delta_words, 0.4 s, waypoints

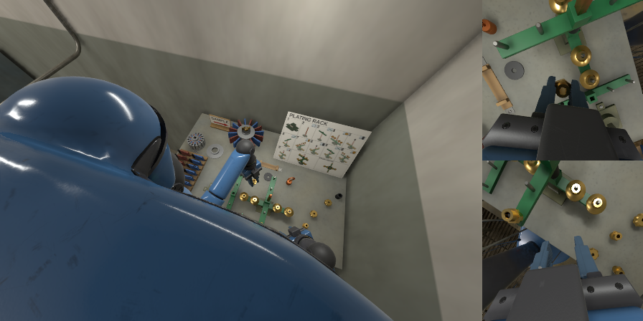R 191 746 61, -16 92 36, 92 0 40, 39. L 63 768 297, 21 94 -27, -79 0 -61, 25. Base. Camera 1752, 0 88 48, 100 0 0

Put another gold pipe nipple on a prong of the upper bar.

R right 72 down 35 near 22 tipnear 9 cw 14 tipright 3 L right 69 up 42 near 28 ccw 3 close 11 B500500500
